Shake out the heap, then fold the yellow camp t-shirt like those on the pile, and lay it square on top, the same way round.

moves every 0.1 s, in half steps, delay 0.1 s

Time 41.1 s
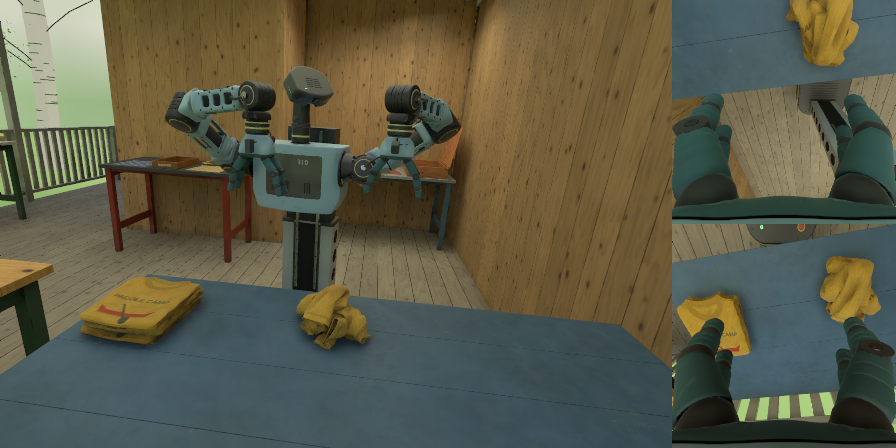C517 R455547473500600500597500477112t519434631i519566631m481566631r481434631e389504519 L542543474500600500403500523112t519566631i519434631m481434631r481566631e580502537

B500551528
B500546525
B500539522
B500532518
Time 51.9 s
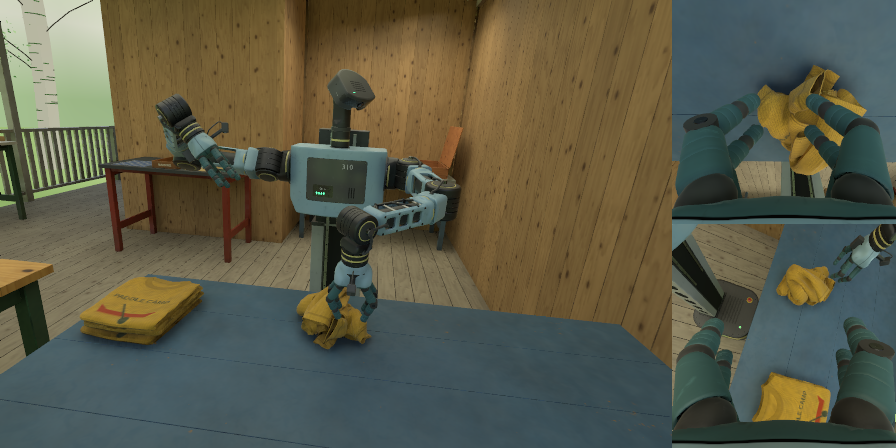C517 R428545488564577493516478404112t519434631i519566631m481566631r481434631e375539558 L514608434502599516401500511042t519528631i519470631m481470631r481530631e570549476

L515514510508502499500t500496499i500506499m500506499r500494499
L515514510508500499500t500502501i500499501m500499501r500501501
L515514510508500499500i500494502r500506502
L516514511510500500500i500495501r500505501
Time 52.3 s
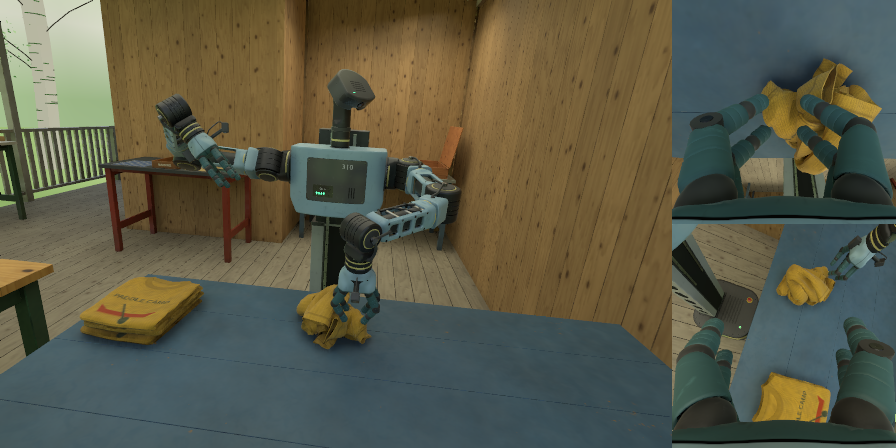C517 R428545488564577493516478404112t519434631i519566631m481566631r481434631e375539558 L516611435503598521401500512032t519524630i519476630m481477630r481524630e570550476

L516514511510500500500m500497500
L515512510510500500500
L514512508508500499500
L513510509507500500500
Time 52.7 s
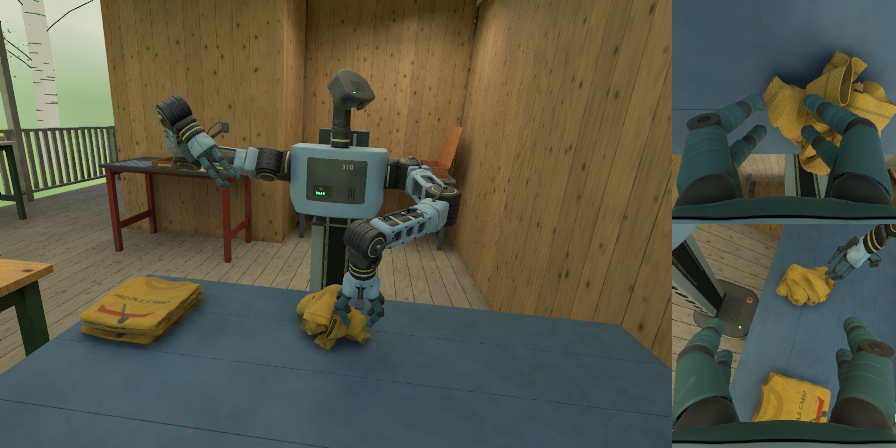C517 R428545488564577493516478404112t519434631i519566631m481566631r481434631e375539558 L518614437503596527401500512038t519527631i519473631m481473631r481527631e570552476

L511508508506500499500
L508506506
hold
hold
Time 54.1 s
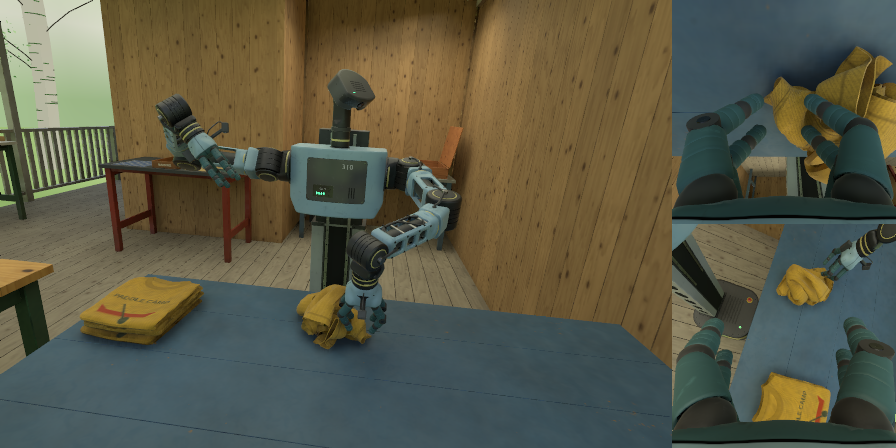C517 R428545488564577493516478404112t519434631i519566631m481566631r481434631e375539558 L520619439504595530401500512038t519527631i519473631m481473631r481527631e571555477

L503520509
L503516507502500501500
L503510507
hold
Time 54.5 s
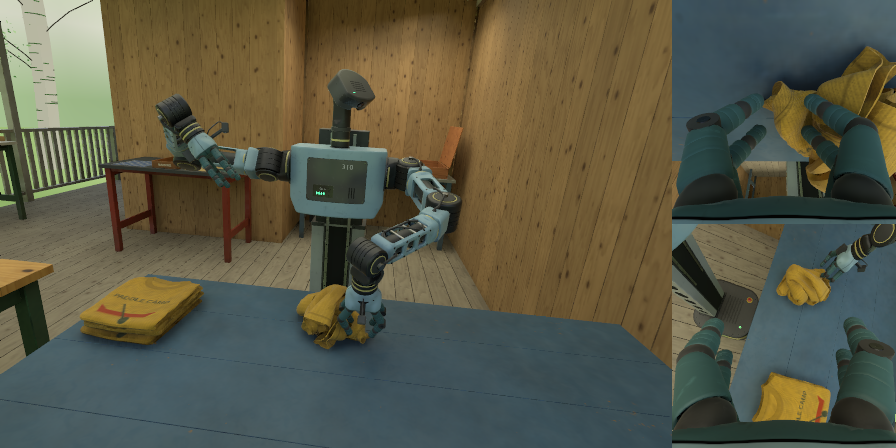C517 R428545488564577493516478404112t519434631i519566631m481566631r481434631e375539558 L521623441503595531401500512038t519527631i519473631m481473631r481527631e572557477

hold
L502500501
Lt500495500i500505500m500505500r500495500
hold
Lt500495500
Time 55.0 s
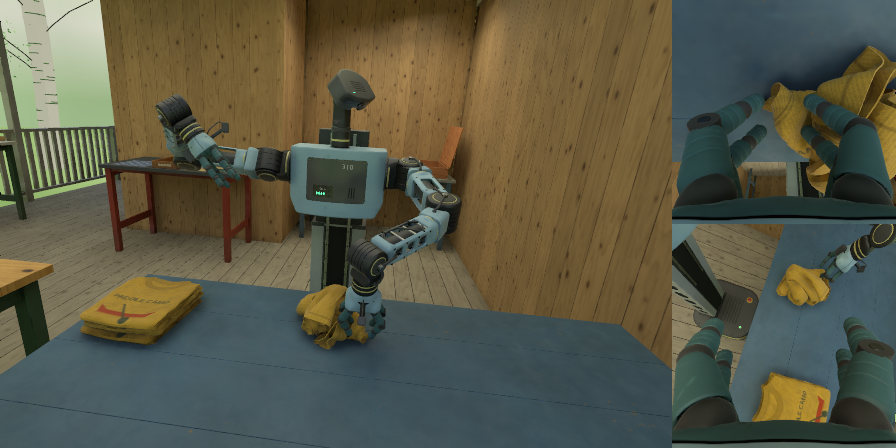C517 R428545488564577493516478404112t519434631i519566631m481566631r481434631e375539558 L520623441503595531401499512034t519525631i519475631m481475631r481525631e572557478

Lt500495500i500505500m500505500r500495500
Lt500495500i500505500m500505500r500495500
Lt500495500i500505500
Lt500494500i500505500m500505500r500495500
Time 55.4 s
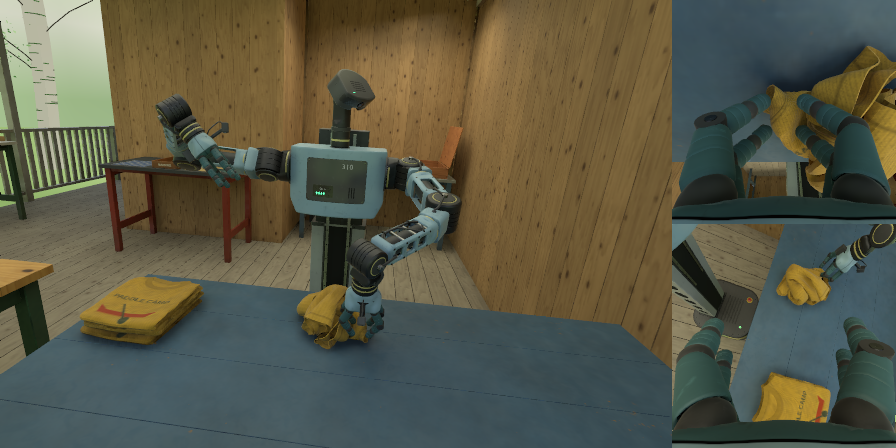C517 R428545488564577493516478404112t519434631i519566631m481566631r481434631e375539558 L520623441503595531401499512023t519519631i519480631m481480631r481520631e572557478

Lt500494500i500505500m500505500r500495500
Lt500494500i500505500
Lt500494500i500505500m500505500r500495500
Lt500494500i500505500m500505500r500495500
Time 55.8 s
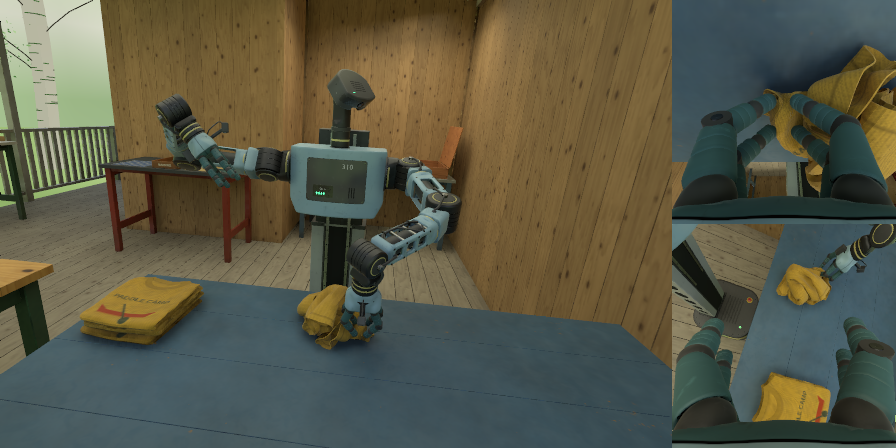C517 R428545488564577493516478404112t519434631i519566631m481566631r481434631e375539558 L520623441503595531401500512011t519512631i519485631m481485631r481515631e572557478

Lt500494500i500505500r500495500
Lt500494499i500505500m500505500r500495500
Lt500494499i500505500m500505500r500495500
Lt500494500i500505500m500505500r500495500
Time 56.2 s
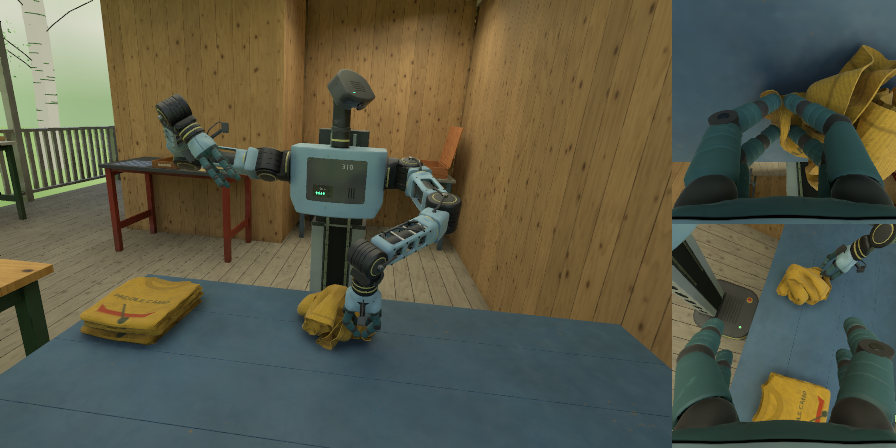C517 R428545488564577493516478404112t519434631i519566631m481566631r481434631e375539558 L520623441503595531401500512001t519507632i519490631m481490631r481511631e572557478

Li500506500m500505500r500494500
Lt500498499i500503499m500506499r500493499
Lm500507499r500492499
Lm500508499r500496498
Lt500484492i500522489m500520489r500479488
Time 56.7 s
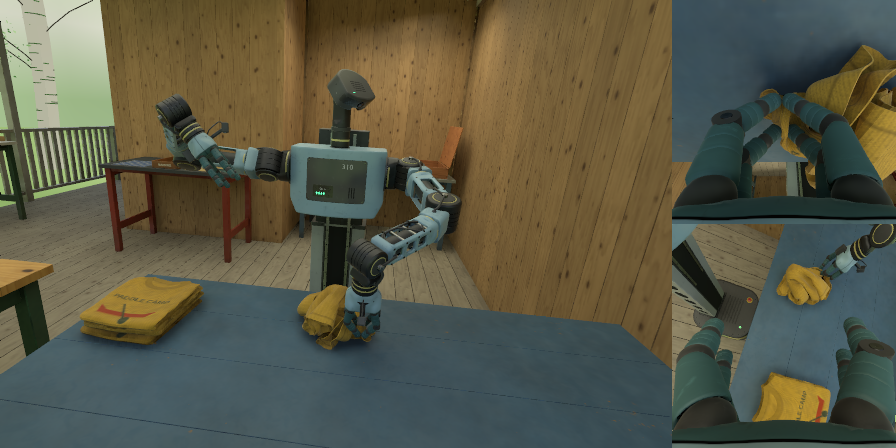C517 R428545488564577493516478404112t519434631i519566631m481566631r481434631e375539558 L520623441503595531401500512000t519506632i519490632m481491633r481509633e572557478

Lt500473484i500537475m500536474r500463474
Lt500465475i500546460m500544459r500453458
Lt500466475
Lr500454459
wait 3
R502496501 L503498502e498492499
R502488501e500490500 L503490502e498484499
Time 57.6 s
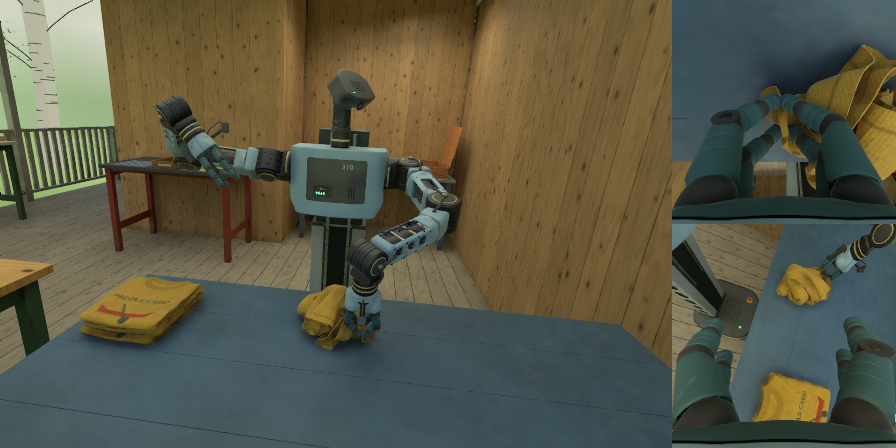C517 R428545488564577493516478404112t519434631i519566631m481566631r481434631e375539558 L520623441503595531401500512000t518504631i519490632m481493632r481509633e572557478

R503478502e500480500 L502478501e498476499
R502466504e500468500 L500466503e497466500
R502456504e501458498 L502454504e497458500
R503444502e501450496 L503444502e498450499
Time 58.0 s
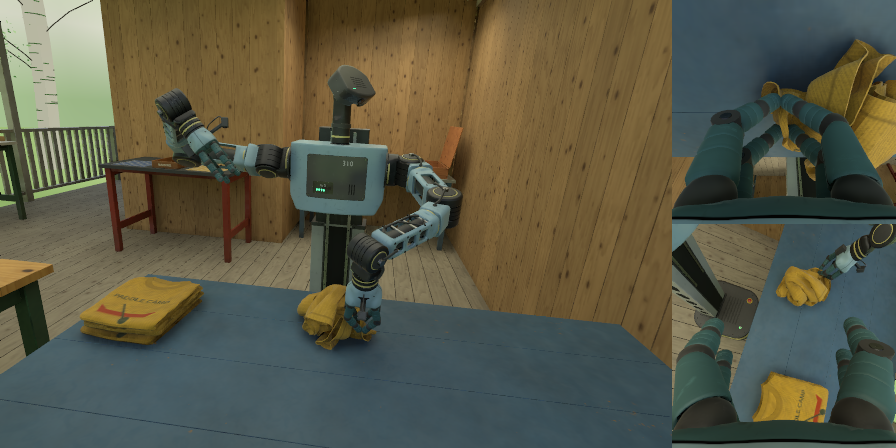C517 R427541488564577493516478404112t519434631i519566631m481566631r481434631e375536558 L520619441503595531401500512000t518504631i519490632m481493632r481509633e572553477

R503442502e501448496 L503442502e498450499
R503444502e501448496 L502446501e497450500
R502446501e500448497 L502446501e497450500
R502448501e500448497 L502448501e496450499
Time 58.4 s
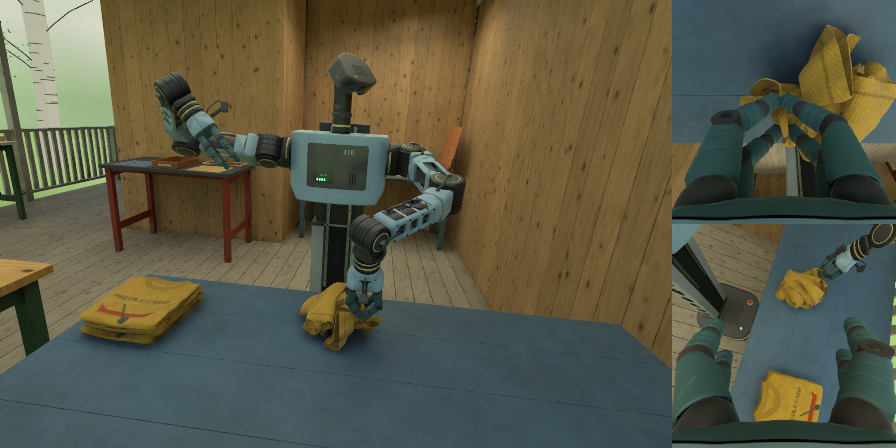C517 R428530488564577493516478404112t519434631i519566631m481566631r481434631e375527557 L521609441503595531401500512000t518504631i519490632m481493632r481509633e572544477

R503448502e501448498 L500446503e497450500
R503450502e500450500 L502450504e497450500
R503450502e500448500 L502450504e497450500
R503448502e500448500 L503448502e496448499
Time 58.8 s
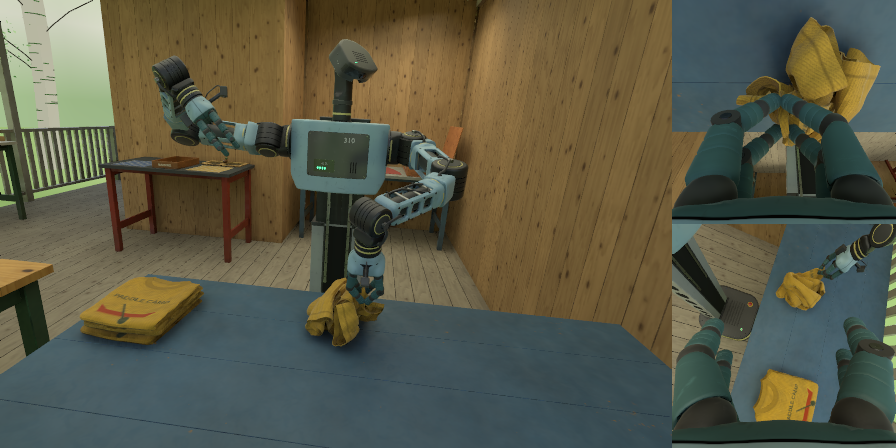C517 R427521488564577493516478404112t519434631i519566631m481566631r481434631e375517557 L520600441503595531401500512000t518504631i519490632m481493632r481509633e572535477

R503446502e501446498 L502446501e496448499
R503446502e500446497 L502446501e496448499
R503446502e501448498 L502448501e497448500
R503448502e500448497 L503448502e497450500
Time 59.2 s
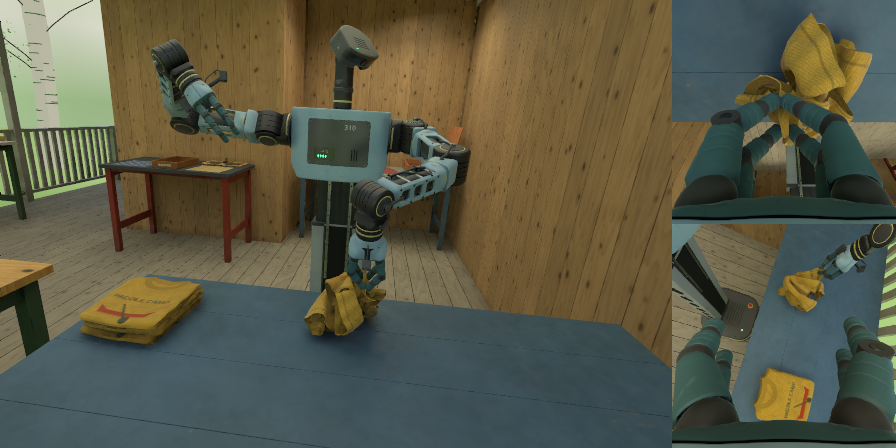C517 R428512488564577493516478404112t519434631i519566631m481566631r481434631e375508557 L520590441503595531401500512000t518504631i519490632m481493632r481509633e572525477

R503446502e500448497 L503446502e497450500
R503446502e501446498 L503446502e497448500
R503446502e500446500 L502448504e496448499
R502446504e500446500 L500446503e496446499
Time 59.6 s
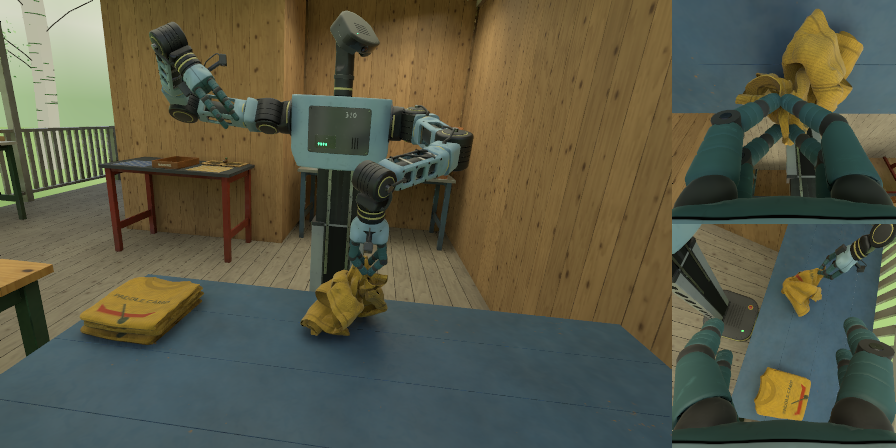C517 R428502488564577493516478404112t519434631i519566631m481566631r481434631e375498557 L521581441503595531401500512000t518504631i519490632m481493632r481509633e572516477

R500446503e500446500 L500446503e496448499
R503450502e500448500 L502448501e496448499
R503458502e499452502 L503458502e496454499
R503468502e499462502 L503468502e496464499
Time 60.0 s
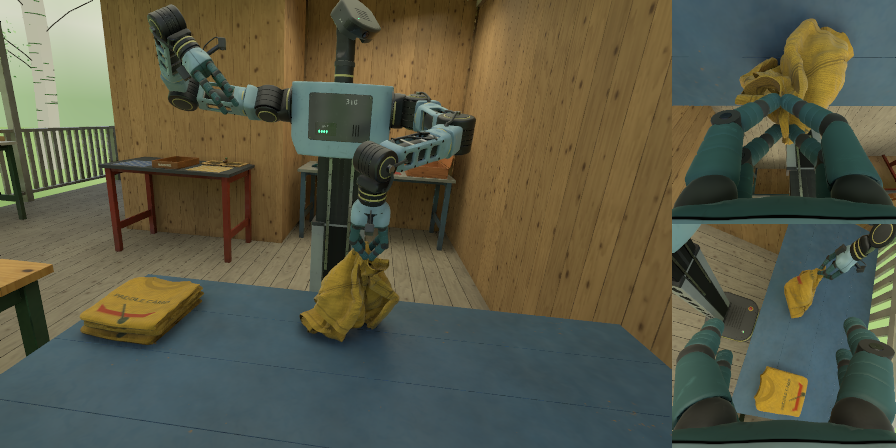C517 R427493488564577493516478404112t519434631i519566631m481566631r481434631e375489557 L520571441503595531401500512000t518504631i519490632m481493632r481509633e572506477

R503480502e500476500 L503480502e494478501
hold
hold
hold
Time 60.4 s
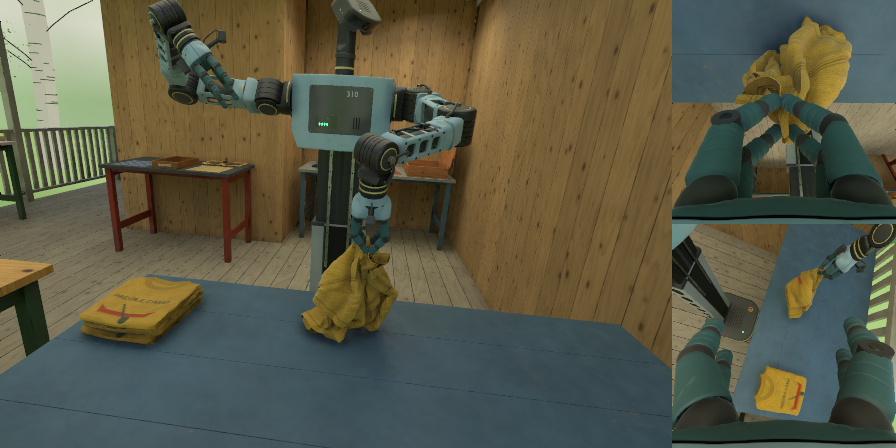C517 R428490488564577493516478404112t519434631i519566631m481566631r481434631e375484558 L520569441503595531401500512000t518504631i519490632m481493632r481509633e572501477

hold
hold
hold
hold
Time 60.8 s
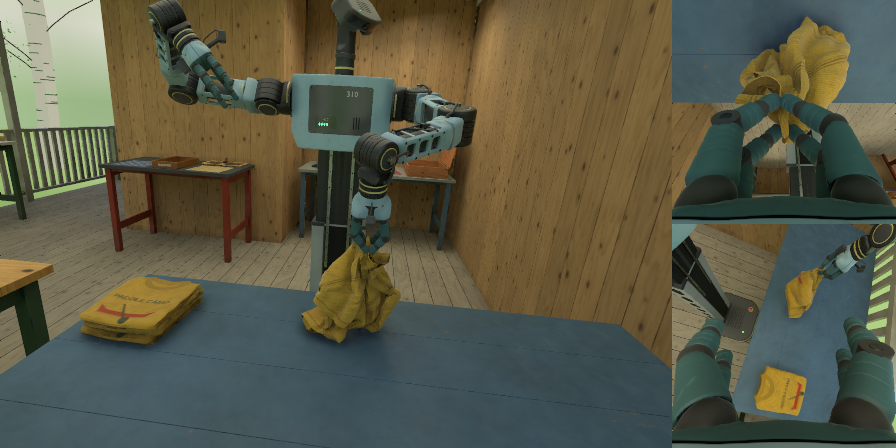C517 R428490488564577493516478404112t519434631i519566631m481566631r481434631e375484558 L520568441503595531401500512000t518504631i519490632m481493632r481509633e572501477

hold
hold
hold
hold
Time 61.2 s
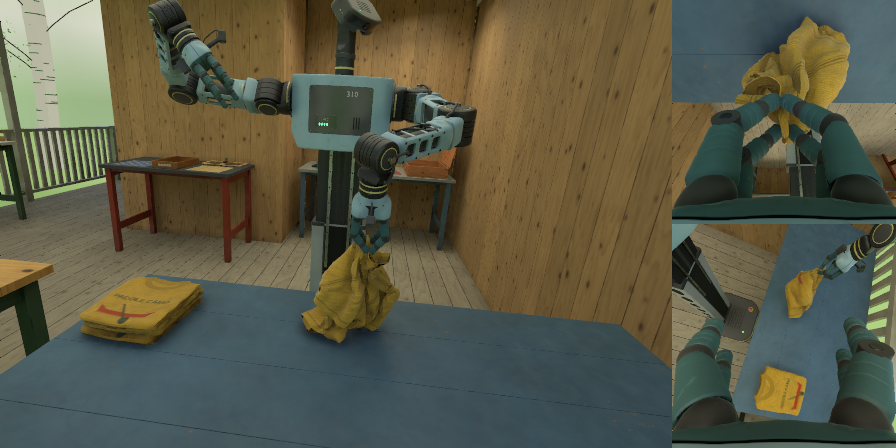C517 R428490488564577493516478404112t519434631i519566631m481566631r481434631e375484558 L520568441503595531401500512000t518504631i519490632m481493632r481509633e572501477

hold
hold
hold
hold
hold
